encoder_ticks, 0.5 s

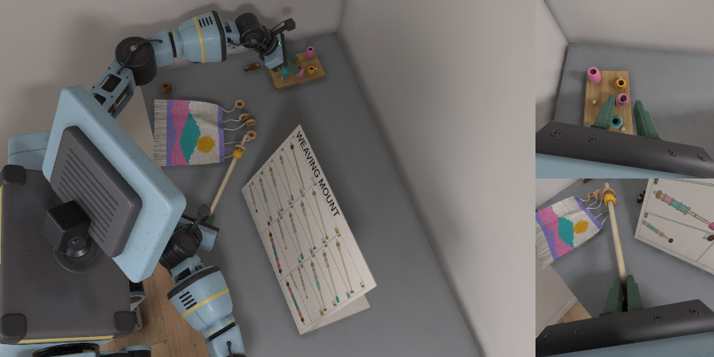R joints 107 9 -86 122 -140 74 56, 397 144 48, 39 59 -71, 84 -54 1, 9. L joints 124 59 -93 53 -79 49 -15, 713 571 74, 64 -6 -77, -9 -100 0, 33. Torso joints 308. Base. Camera 407 -418 1440, 11 42 -90, 98 -18 3
3264,2147,1073,3436,454,2887,2685,9,3461,2718,990,2651,1151,2610,1879,33,308,0,0,2048

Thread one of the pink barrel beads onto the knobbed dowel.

3264,2148,1073,3436,453,2886,2685,0,3449,2712,997,2636,1158,2593,1854,33,308,0,0,2048
